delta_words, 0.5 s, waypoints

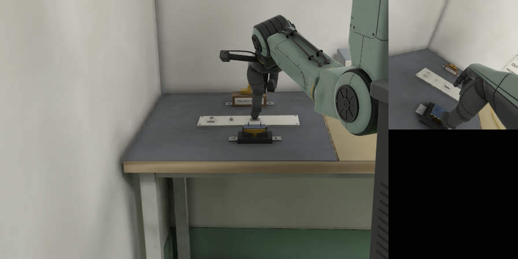R 132 387 1306, -7 97 25, 12 -24 96, 51, tips 20 8 148, 19 105 149, 8 52 90, -13 48 80. Camera 1300, -2 33 95, 100 5 0

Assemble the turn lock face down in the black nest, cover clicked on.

R up 54 near 2 tipaway 18 cw 1 tipleft 5 open 6t499496501i500504501m500500500r500500500
